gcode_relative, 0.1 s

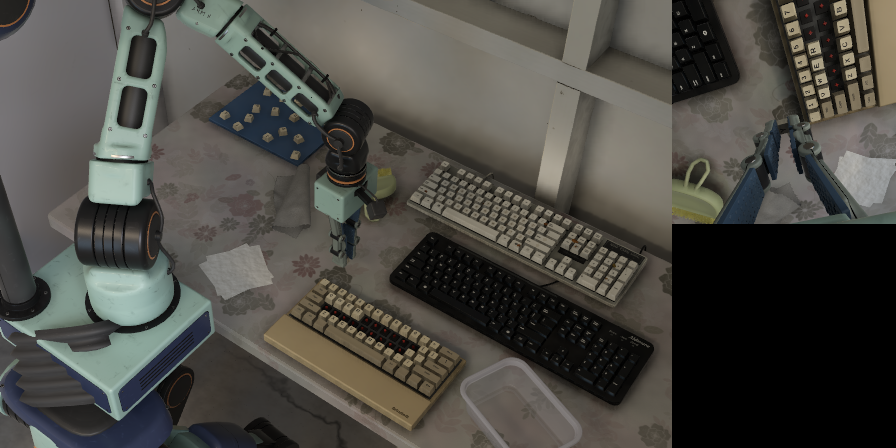R 352 -177 77, 0 1 -100, -100 3 0, 13. Base. Camera -599 -873 1332, 56 42 -71, 60 -80 0

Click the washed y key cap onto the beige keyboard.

G91 G1 X-12.6 Y-22.9 Z-2.5 A0.0 B-0.1 C0.2 S0.0
